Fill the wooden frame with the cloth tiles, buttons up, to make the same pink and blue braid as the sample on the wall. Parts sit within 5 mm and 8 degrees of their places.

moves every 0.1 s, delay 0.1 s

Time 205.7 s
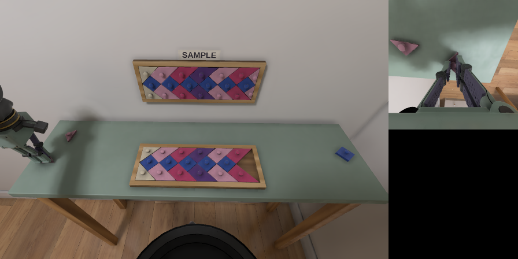C548 R383622330500600500507500400010e413570245

R507484500500499500500
R518481500500496500500
R533481500500493500500
R546485500499489500500
R554489500499487500500
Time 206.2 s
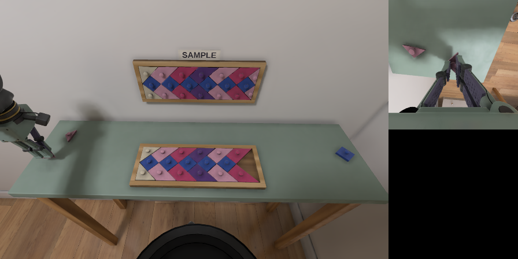C548 R393614331499600501514501401010e414565243

R559491501500485499500
R559494501500485499500
R560496501500484499500
R558496500500484499500
R559497500500484499500
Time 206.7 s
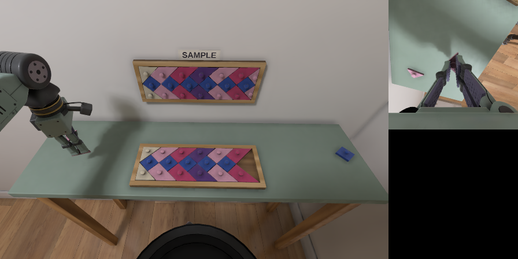C548 R422610331499600500539501408010e415560242

R560498501500484499500
R560498501500484499500
R559498501500484499500
R559499501500484499500
R559499501500484499500
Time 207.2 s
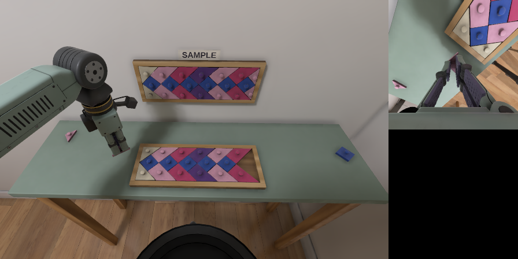C548 R453609331499600500564501423010e416553250

R559499501500484499500
R558500501500485499500e509487533
R558501500500485499500e507500540
R560501501500484499500e510500544
R560501501500484499500e514501548
